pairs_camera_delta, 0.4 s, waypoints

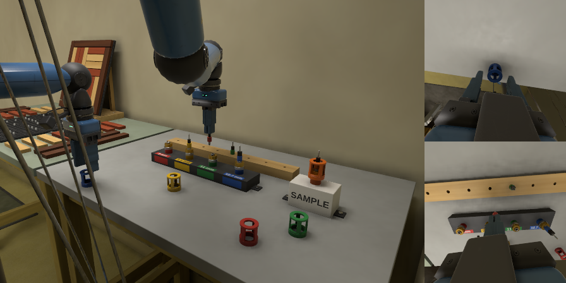R -8 -38 920, 0 95 30, 86 15 -49, 2. L -334 60 789, 0 96 30, 79 19 -59, 54. Base. Camera 1203, 0 -95 -30

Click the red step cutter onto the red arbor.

R: position x=-96 y=-18 z=+12 rotation rx=-0.2 ry=-5.9 rz=-1.6 grip=-2 | L: position x=+0 y=+0 z=+0 rotation rx=-0.1 ry=+0.0 rz=+0.0 | base forward=+0 left=+0 turn_left=+0.0
